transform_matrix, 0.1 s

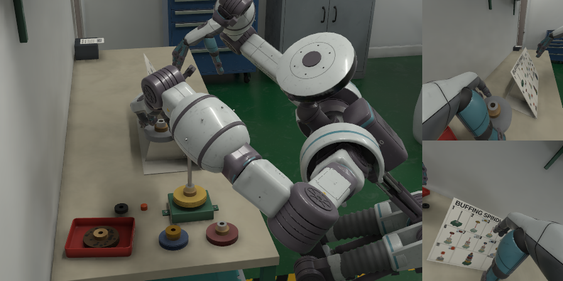R 591 -119 287, 0 0 -100, 100 0 0, 119, tips 21 -14 152, 30 130 154, 6 130 154. L 657 256 252, -20 -37 -91, -87 50 -1, 61, tips 21 -2 154, 21 -112 155, 9 -55 80. Camera 388 1635 961, 8 -88 -47, -100 -9 0
right matrix: 0.000 1.000 0.002 0.591 1.000 0.000 0.002 -0.119 0.002 0.002 -1.000 0.287; gripper: 0.119; thumb: 0.021 -0.014 0.152; index: 0.030 0.130 0.154; middle: 0.006 0.130 0.154
left matrix: -0.458 -0.865 -0.205 0.657 -0.782 0.501 -0.370 0.256 0.423 -0.009 -0.906 0.252; gripper: 0.061; thumb: 0.021 -0.002 0.154; index: 0.021 -0.112 0.155; middle: 0.009 -0.055 0.080

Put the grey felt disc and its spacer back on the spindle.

right matrix: 0.000 1.000 0.002 0.590 1.000 0.000 0.001 -0.119 0.001 0.002 -1.000 0.287; thumb: 0.021 -0.013 0.152
left matrix: -0.458 -0.863 -0.214 0.608 -0.780 0.506 -0.368 0.279 0.426 -0.001 -0.905 0.271; gripper: 0.046; thumb: 0.021 -0.020 0.153; index: 0.023 -0.095 0.155
